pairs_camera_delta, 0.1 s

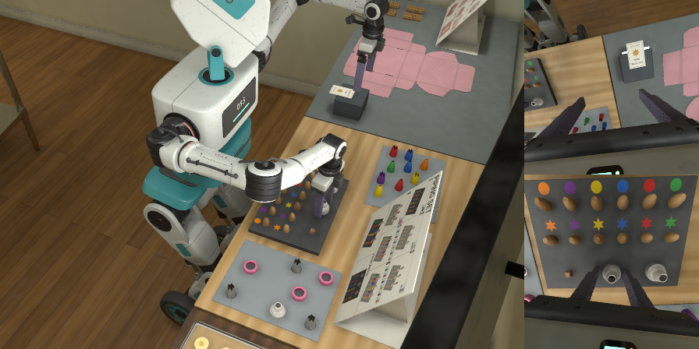R 193 103 1572, -2 70 71, 54 -59 60, 56. L 356 -340 1736, -2 70 71, 44 -63 64, 128. Base. Camera 1223, 2 -70 -71

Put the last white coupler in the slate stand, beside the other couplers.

R: position x=+0 y=-15 z=-20 | L: position x=+0 y=+0 z=+0 | base forward=+0 left=+0 turn_left=+0.0
